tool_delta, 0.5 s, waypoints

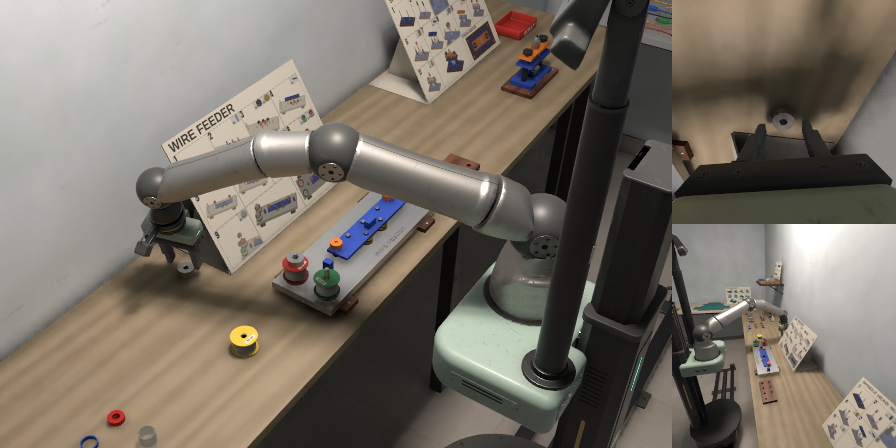R -312 1164 1325, 8 97 22, -94 0 34, 50. Base. Camera 1201, 0 63 78, 100 0 0

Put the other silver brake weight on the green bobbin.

R505500520
